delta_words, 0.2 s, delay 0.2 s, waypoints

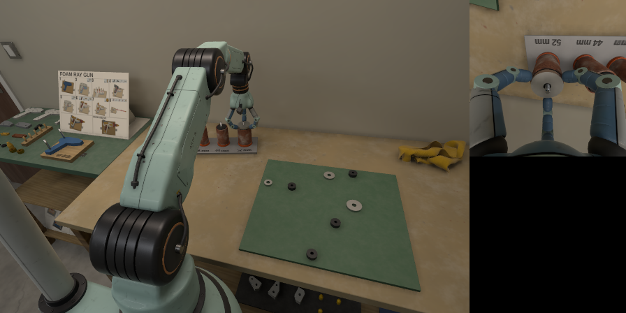R -15 564 911, 0 100 0, -82 0 57, 52, tips 0 -35 138, 29 17 138, -29 17 137. Base. Camera 664, -6 62 78, 100 9 0

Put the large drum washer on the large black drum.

R right 6 up 37 near 7 tipaway 0 open 10t500494505i505503504m495502504 B500500500
